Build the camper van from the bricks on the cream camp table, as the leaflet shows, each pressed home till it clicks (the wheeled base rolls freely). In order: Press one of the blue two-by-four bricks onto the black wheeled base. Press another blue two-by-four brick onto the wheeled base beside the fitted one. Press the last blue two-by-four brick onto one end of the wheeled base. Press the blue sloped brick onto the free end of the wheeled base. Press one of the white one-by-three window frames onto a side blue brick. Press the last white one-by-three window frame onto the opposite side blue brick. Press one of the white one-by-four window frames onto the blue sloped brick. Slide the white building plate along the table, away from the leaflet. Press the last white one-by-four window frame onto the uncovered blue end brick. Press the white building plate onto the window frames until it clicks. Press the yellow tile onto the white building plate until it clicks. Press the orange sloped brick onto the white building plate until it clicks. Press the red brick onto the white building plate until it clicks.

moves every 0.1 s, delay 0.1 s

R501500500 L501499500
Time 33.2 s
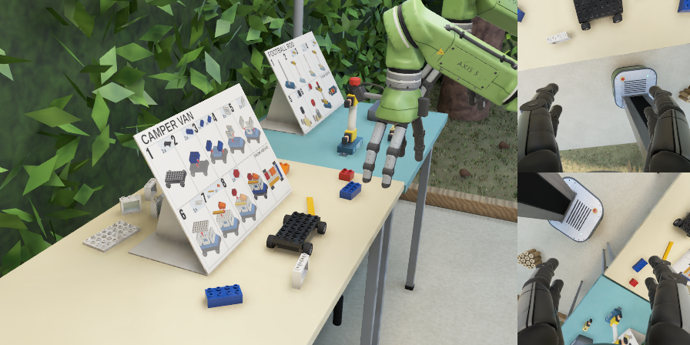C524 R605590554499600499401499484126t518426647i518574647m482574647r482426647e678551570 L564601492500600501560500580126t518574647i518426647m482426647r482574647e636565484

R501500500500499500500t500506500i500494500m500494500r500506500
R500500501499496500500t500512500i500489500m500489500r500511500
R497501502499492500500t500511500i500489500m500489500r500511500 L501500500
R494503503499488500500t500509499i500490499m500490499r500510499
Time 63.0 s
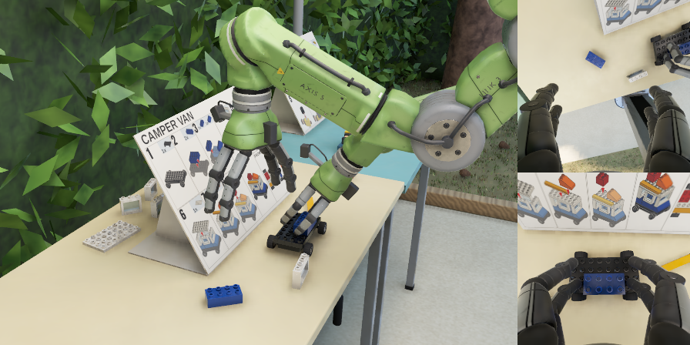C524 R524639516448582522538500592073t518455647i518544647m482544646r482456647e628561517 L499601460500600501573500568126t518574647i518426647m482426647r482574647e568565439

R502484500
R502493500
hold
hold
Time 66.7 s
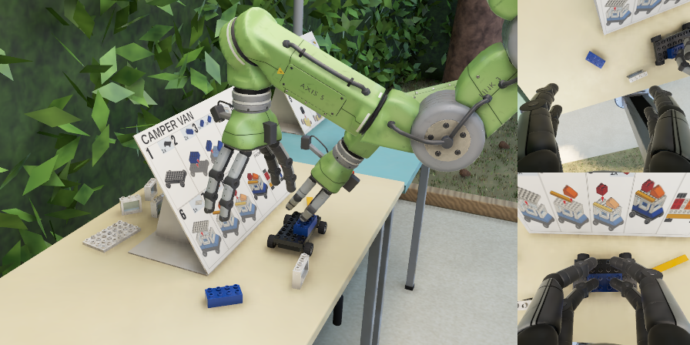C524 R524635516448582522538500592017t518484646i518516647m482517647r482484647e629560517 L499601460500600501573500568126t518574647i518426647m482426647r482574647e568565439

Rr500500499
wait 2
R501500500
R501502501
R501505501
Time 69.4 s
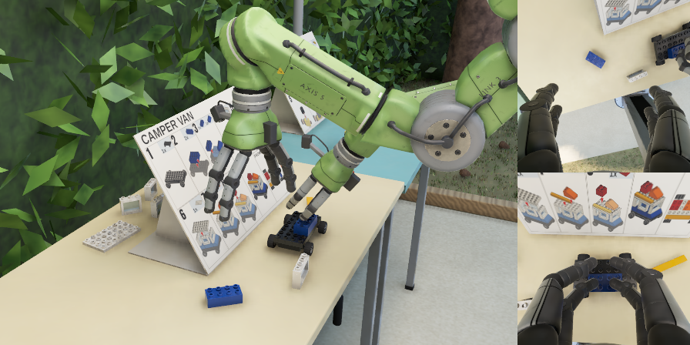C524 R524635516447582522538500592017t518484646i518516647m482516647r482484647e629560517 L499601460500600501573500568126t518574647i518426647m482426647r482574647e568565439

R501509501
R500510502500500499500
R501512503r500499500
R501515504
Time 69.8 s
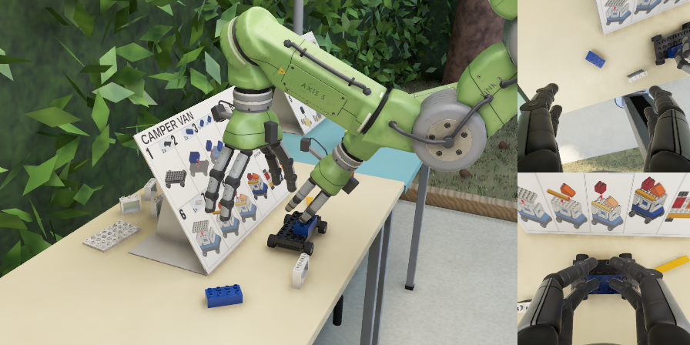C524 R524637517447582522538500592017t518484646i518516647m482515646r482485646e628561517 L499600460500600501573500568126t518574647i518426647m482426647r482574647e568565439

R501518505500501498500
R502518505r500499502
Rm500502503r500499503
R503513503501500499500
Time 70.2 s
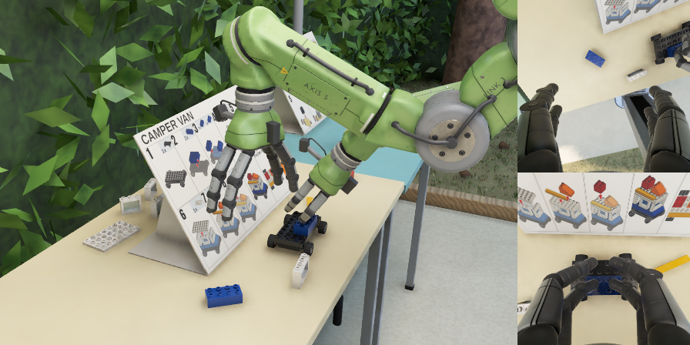C524 R523637517448583522539500592017t518484646i518516647m482515645r482484645e627561517 L500600460499600501573500568126t518574647i518426647m482426647r482574647e568565439

R503508501r500498503
R503505500500500500500m500502503r500498503
R504501499500499501500r500497503
R504497499m500503503
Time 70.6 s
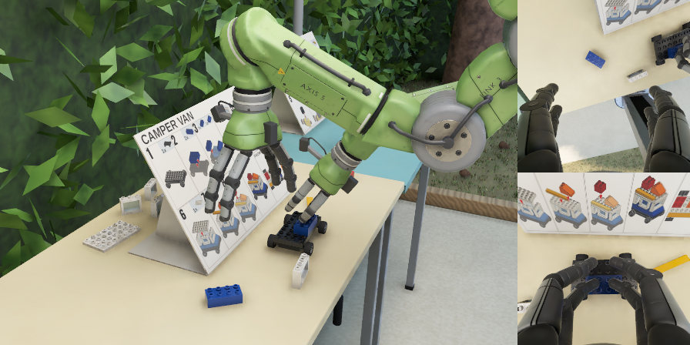C524 R524636517448583521539500592017t518484646i518516647m482515646r482485647e628561517 L499601460500600501573500568126t518574647i518426647m482426647r482574647e568565439

R503493499
Rm500501500e500496500
R501497499m500499498r500501498
hold
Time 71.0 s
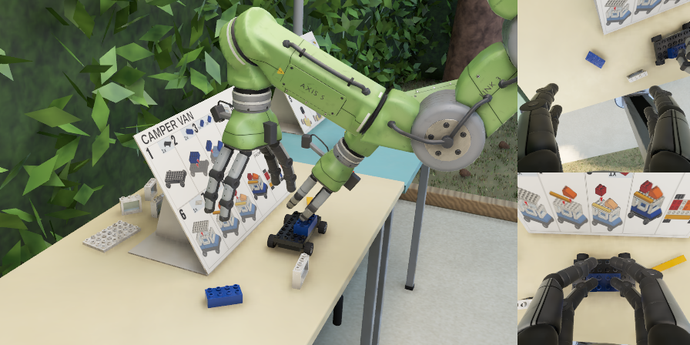C524 R524635517448582521538500592017t518484646i518516647m482517648r482483649e629560517 L499601460500600501573500568126t518574647i518426647m482426647r482574647e568565439

Rm500499499
R500499500 Lt500497500i500503500m500503500r500497500
R501493500 L501500500500502500500t500492500i500509500m500509500r500491500
R501484500t500497500i500503499m500503499r500497500 L500501500501505501500t500488500i500512500m500512500r500488500
R500472501500501500500t500492500i500508499m500509499r500491500 L500502500501509501500t500490500i500511500m500511500r500489500
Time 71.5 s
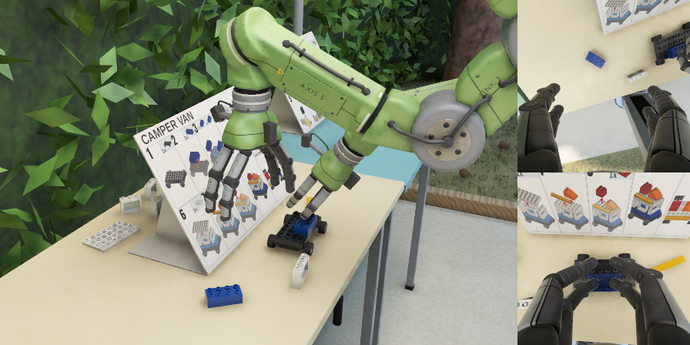C524 R524633517447582521538500593017t518484646i518516647m482516647r482484647e630559517 L499601460500600501574500568124t518570647i518430647m482430647r482570647e568565439

R500462503t500487500i500513500m500514500r500486500 L499503500502513501500t500492500i500511500m500511500r500489500
R498453507500501499500t500484500i500517500m500517500r500483500 L498505499502516502500t500494500i500511500m500511500r500489500
R497449511t500486500i500515500m500514500r500486500e500492500 L497505499503518502500t500495500i500511500m500511500r500489500
R495448516500502499500m500509500r500491500e496501499 L497505500503519501500t500494500i500504500m500504500r500496500
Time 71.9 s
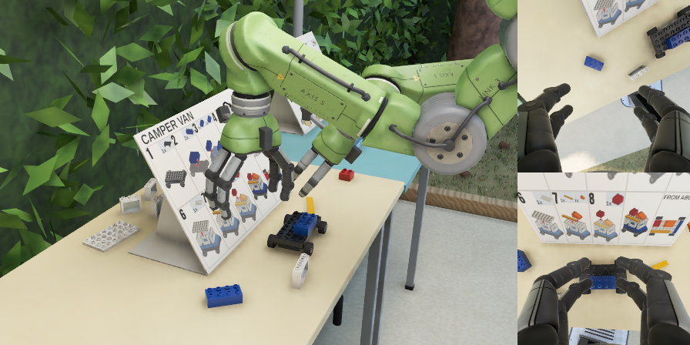C524 R524618518448582522539500592042t518470646i518528647m482529646r482471647e632554518 L498602460498600503585500553097t518558647i518445647m482445647r482555647e569566439

R493449521500502498500e490502498 L497505500503519501500t500493500i500504500m500504500r500496500e499501500
R490452528 L497506500503519502500t500492500i500503500m500503500r500497500e501500500
R488457534500501499500e480497499 L497506500503518501500t500497501i500512500m500512500r500488500e502499500
R487464539500502499500 L497506500503518501500t500502500i500501500m500501500r500499500e497500501
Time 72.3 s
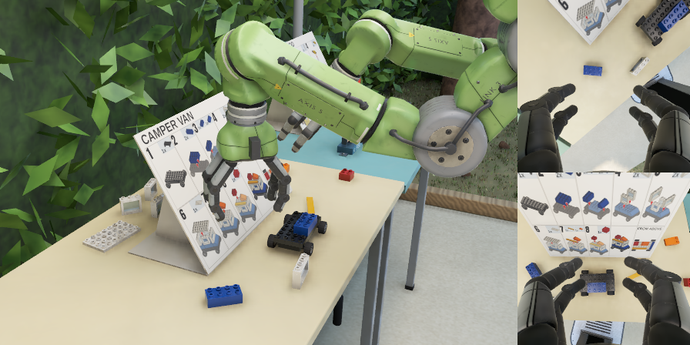C524 R521596527449583522540500592060t518462646i518538646m482537646r482463647e629553517 L496605460498600508596500526082t518549647i518452647m482452647r482548647e568567439

R485468543500502499500e471499504 L497506499503518501500t500501500i500501500m500501500r500499500e499500500
R484474547500502499500e469496508 L496505500503519500500t500497499i500496500m500496500r500504500e495499501
R484480549500501499500e467498512 L497505500503519500500e495498501
R483486550500501499500e468497515 L497505500503518500500
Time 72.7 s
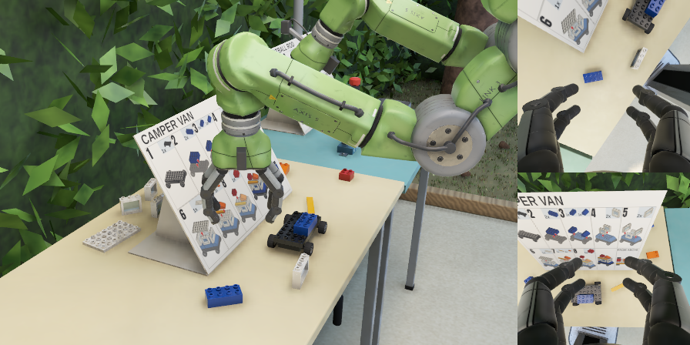C524 R514582546451584522542500591060t518462646i518538646m482538646r482462647e617553519 L494608460501599513600500498078t518549647i518455647m482455647r482545647e567566439

R483489551500502499500 L497506500503518499500
R484491552 L496505500503519499500
R484493552500501500500 L497506500503519500500
R483493551500501500500 L498506500503518499500
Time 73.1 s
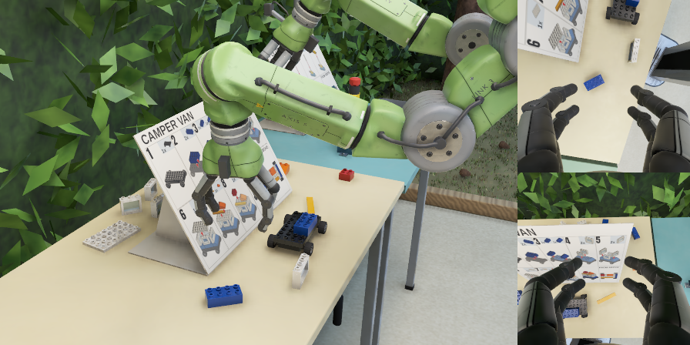C524 R506577568453586522544500590060t518462646i518538646m482538646r482462647e603550527 L492610461506598517595499470077t518546646i518454647m482454647r482546647e563565440

R483493551500502499500 L497505500503518499500
R483494551 L497505499503518499500
R483494550 L498506499503518498500
R486494544501501500500 L497506500502518498500
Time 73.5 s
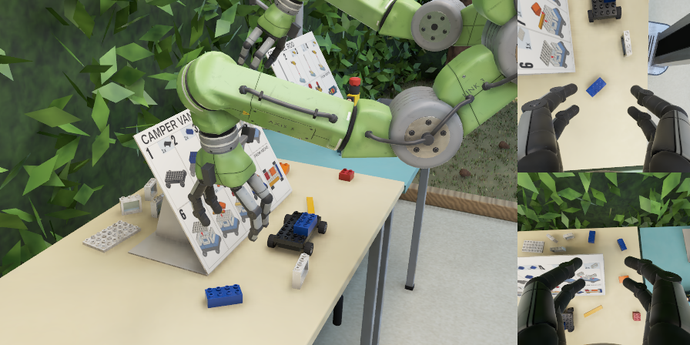C524 R499575591455587522545501589060t518462646i518538646m482538646r482462647e590543539 L491613461512597519583500445077t518546646i518454647m482454647r482546647e559564440

R489495535 L497506500502519498500
R493497524 L498506500503519498500
R496498514500501501500 L499506500502518498500
R499498505 L499506500502518498500
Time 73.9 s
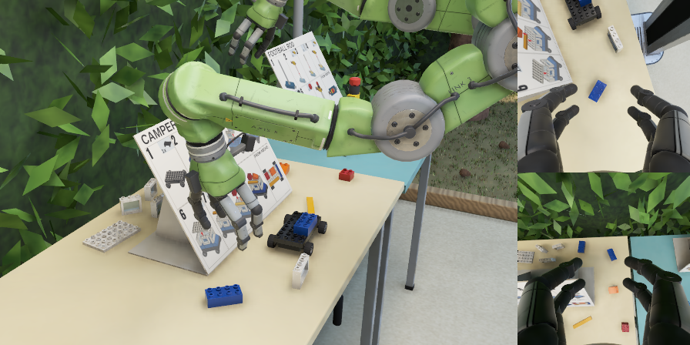C524 R493573607456587522546500589060t518462646i518538646m482538646r482462647e583536549 L490616461521596518564500424077t518546646i518454647m482454647r482546647e553562441

L499506500502519498500
R501500499501500500500 L498506500501519498500
L498506500501518497500
L498506500501518497500
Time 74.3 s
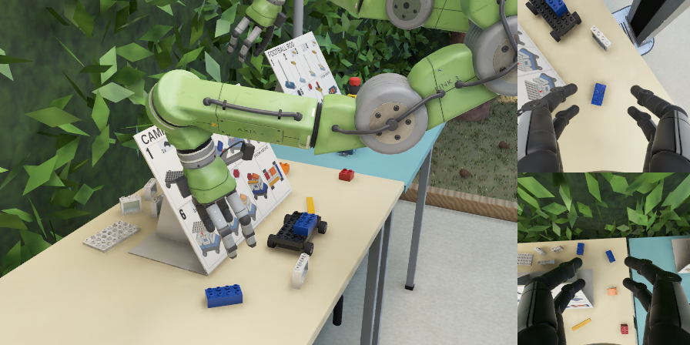C524 R493573609456587523546500589060t518462646i518538646m482538646r482462647e582536550 L489619461529595513540500408077t518546646i518454647m482454647r482546647e547559442

L499506501501518497500
L499506501501518497500
L500507500500519498500
L500507500500519498500
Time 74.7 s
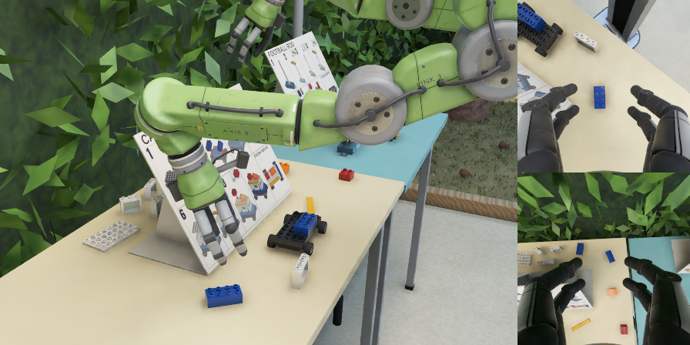C524 R493573609456587523546500589060t518462646i518538646m482538646r482462647e582536550 L488622461536593505514500401077t518546646i518453647m482454647r482546647e541557444

L500506501500518497500
L499506501500518497500
L499506500500519497500
L500506501499519497500
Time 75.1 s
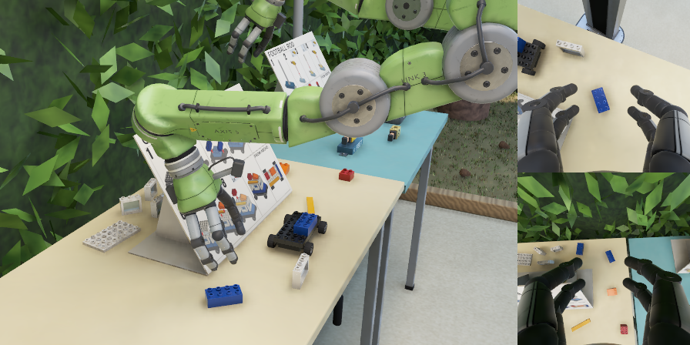C524 R493573609456587523546500589060t518462646i518538646m482538646r482462647e582536550 L487625461540591494485500401077t518546646i518453647m482454647r482546647e536555447

L500506501499518498500
L500506501499518498500
L501507501499519497500
L501507501499519498500
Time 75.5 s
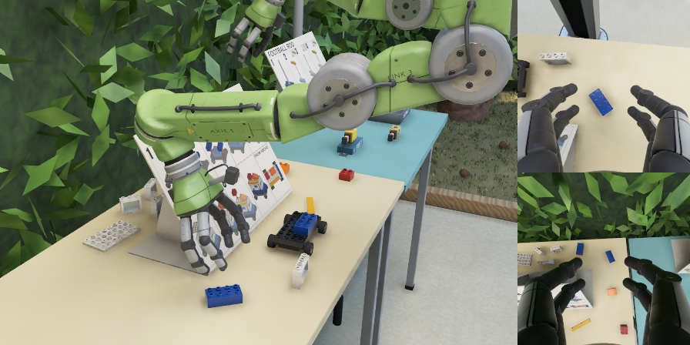C524 R493573609456587523546500589060t518462646i518538646m482538646r482462647e582536550 L487629461541589481458500409077t518546646i518453647m482454647r482546647e533554450

L501506500499518498500
L501506500498518498500
L501507501498519498500
L501507501498519498500
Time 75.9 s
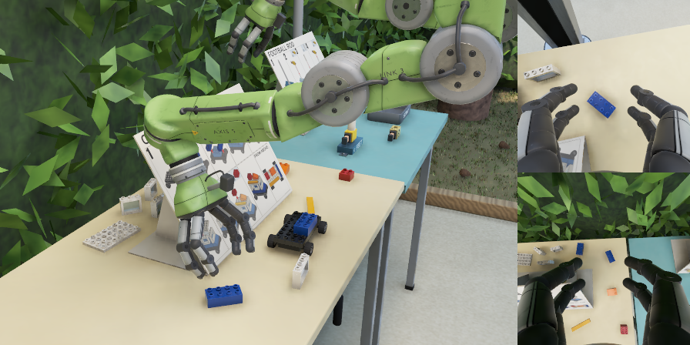C524 R493573609456587523546500589060t518462646i518538646m482538646r482462647e582536550 L487632461537587468434500425077t518546646i518453647m482453647r482546647e532554453

L502507500497518499500
L502506500497518499500
L502506501498518499500
L501506501498517499500e504499506
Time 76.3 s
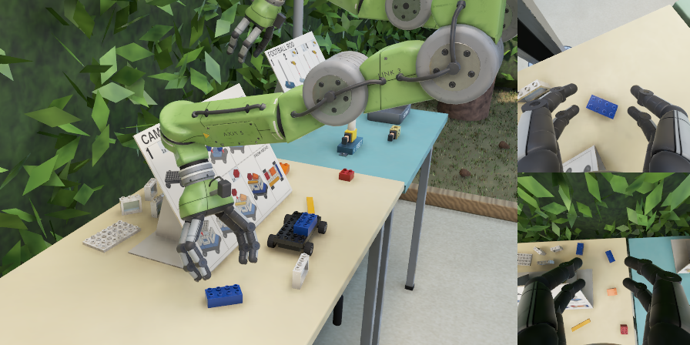C524 R493573609456587523546500589060t518462646i518538646m482538646r482462647e582536550 L487635461529585455416500446077t518546646i518453647m482453647r482547647e534555456

L501506500498516499500
L502505500498515499500
L502505500498513499500
L501505500499508500500
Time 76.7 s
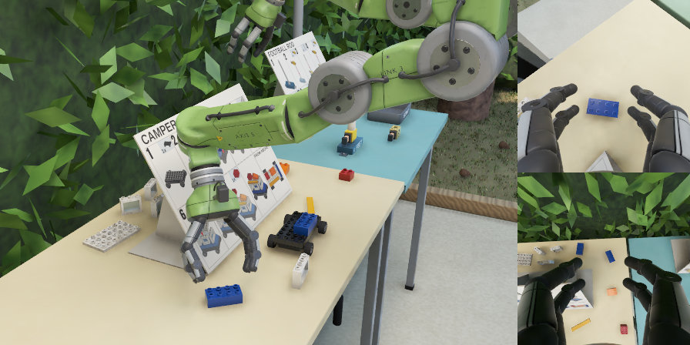C524 R493573609456587523546500589060t518462646i518538646m482538646r482462647e582535550 L486638461518583447405500468077t518546646i518453647m482453647r482547647e536555458

L502505500499505500500
L501503499
hold
hold
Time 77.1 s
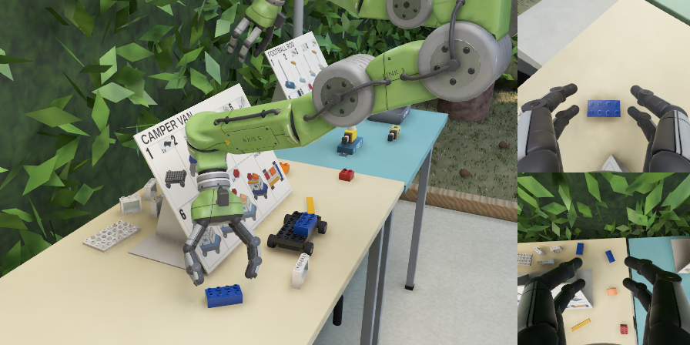C524 R493573609456587523546500589060t518462646i518538646m482538646r482462647e582535550 L486640461513582444403500477077t518546646i518453647m482453647r482547647e537556459

hold
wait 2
L502499499
hold
hold
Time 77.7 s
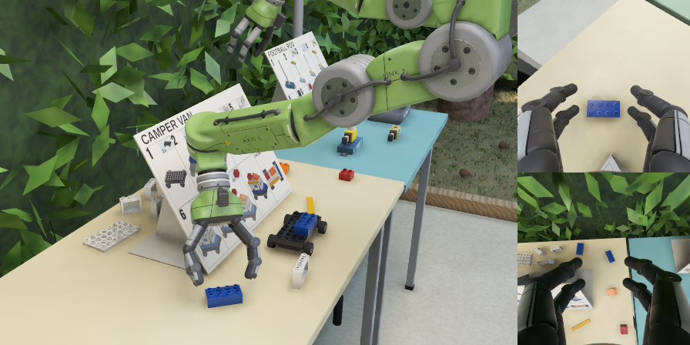C524 R493573609456587523546500589060t518462646i518538646m482538646r482462647e582535550 L487640461514582444403500477077t518546646i518453647m482453647r482547647e537556458

L501499500
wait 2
L501504498
L502509497500499500500
L501512498
L501514499
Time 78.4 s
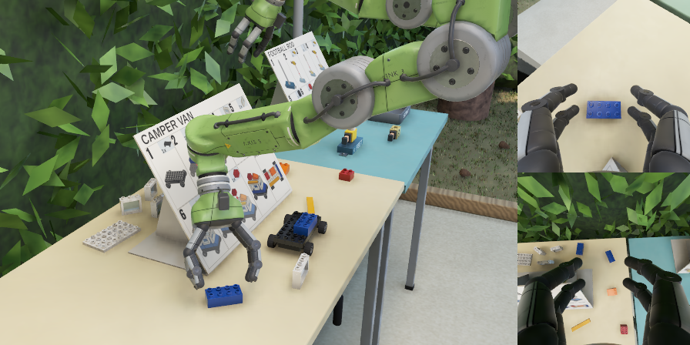C524 R493573609456587523546500589060t518462646i518538646m482538646r482462647e582535550 L487642461514582444403500476077t518546646i518453647m482453647r482547647e537557459

L501512499
L501509499
L501504500
hold
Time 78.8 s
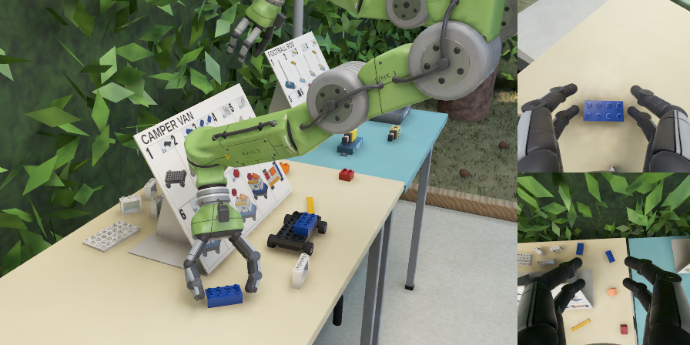C524 R493573609456587523546500589060t518462646i518538646m482538646r482462647e582535550 L487648460514581444403500476077t518546646i518453647m482453647r482547647e535559459

hold
Lt500497500i500502500m500502500r500498500
Lt500495500i500508500m500508500r500492500
Lt500495500i500504500m500504500r500496500
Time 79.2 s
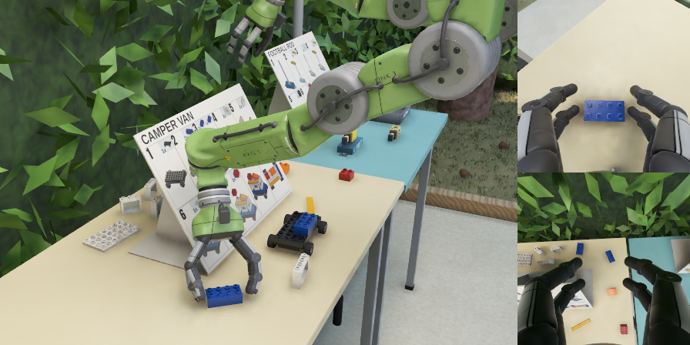C524 R493573609456587523546500589060t518462646i518538646m482538646r482462647e582535550 L487648461514582444403500476074t518545646i518454647m482454647r482546647e536559459

Lt500495500i500505500m500505500r500495500
Lt500495500i500505500m500505500r500495500
Lt500497500i500505499m500505499r500495499
Li500502500m500502500r500498500
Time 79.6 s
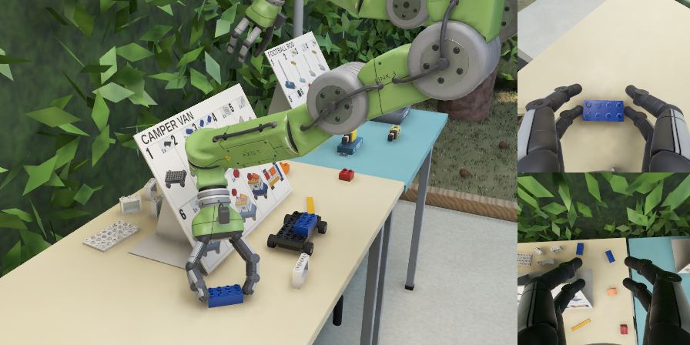C524 R493573609456587523546500589060t518462646i518538646m482538646r482462647e582535550 L487648461514582444403500476061t518538647i518461647m482461647r482539647e536559459

Lt500498500i500503500m500504500r500496500
Lt500494499i500508499m500509499r500491499
Lt500499500i500500499m500502500r500498500
Lt500502500i500498500
hold
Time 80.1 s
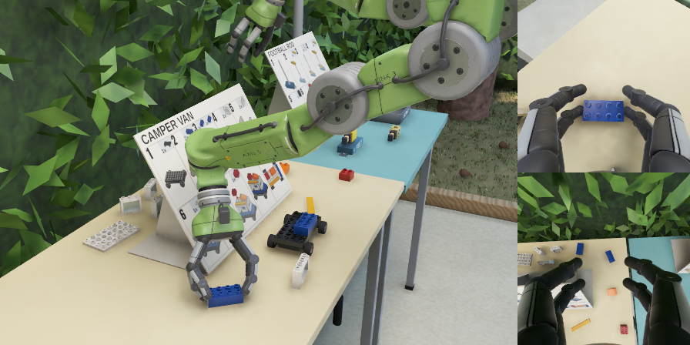C524 R493573609456587523546500589060t518462646i518538646m482538646r482462647e582535550 L487648461514582444403500476053t518535646i518466646m482462647r482538647e536559459

hold
L501494499m500503499r500497499
L501488499
L501483500500503500500
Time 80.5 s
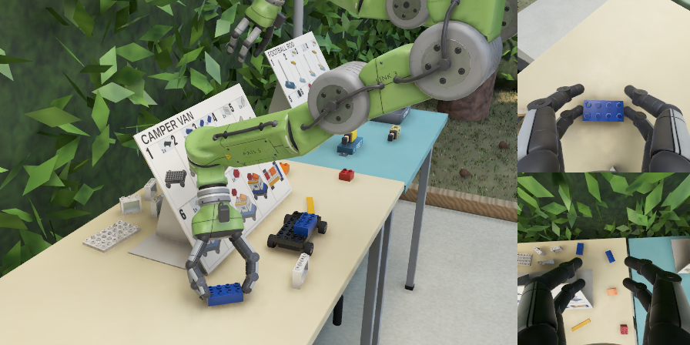C524 R493573609456587523546500589060t518462646i518538646m482538646r482462647e582535550 L487646461514582444403500476057t518537646i518464646m482462647r482538647e536559459

L502480501500508500500m500504499r500496499
L504479503500513500500m500504500r500496500
L505478504500517500500
L506479508500518500500m500504500r500496500
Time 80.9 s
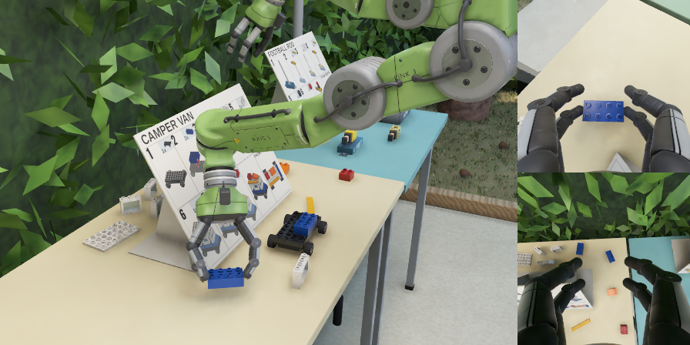C524 R493573609456587523546500589060t518462646i518538646m482538646r482462647e582535550 L487638462505582443400500491057t518537646i518464646m482462646r482538646e542557457

L508482511499519500500m500505500r500495500
L509484514499519500500
L510486516499519500500
L511489517500519499500m500505500r500495500
